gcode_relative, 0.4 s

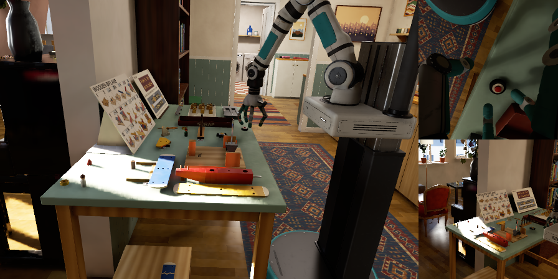R 352 -294 48, 0 0 -100, 86 -50 0, 80, tips 0 -48 147, 113 -37 129, 28 39 147, -28 38 147, -112 -36 129. Base. Camera 591 1127 455, -2 -94 -34, -100 0 4

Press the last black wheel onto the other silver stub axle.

G91 G1 X-0.3 Y-0.1 Z-30.5 A0.0 B0.0 C0.0 S79.7
